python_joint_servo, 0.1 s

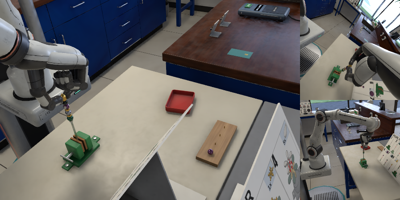R joints 32 16 84 -12 124 -166, 504 -156 187, 0 0 -100, -1 100 0, 1, tips 25 50 155, 26 80 156, 9 64 89, -14 61 79, -31 59 72. Torso joints 409. Camera 992 -451 579, -49 62 -61, 82 57 -8
arm.servo_j([0.556, 0.286, 1.474, -0.209, 2.161, -2.895])
arm.gripper.move(0.001)
arm.move_thumb(0.025, 0.050, 0.155)
arm.move_index(0.026, 0.080, 0.156)
arm.move_middle(0.009, 0.064, 0.089)
arm.move_ring(-0.014, 0.061, 0.079)
arm.move_little(-0.031, 0.059, 0.072)
torso.move(0.409)

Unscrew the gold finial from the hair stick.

arm.servo_j([0.555, 0.286, 1.472, -0.212, 2.163, -2.894])
arm.gripper.move(0.003)
arm.move_thumb(0.025, 0.048, 0.155)
arm.move_index(0.026, 0.082, 0.156)
arm.move_ring(-0.015, 0.061, 0.079)
arm.move_little(-0.030, 0.059, 0.072)
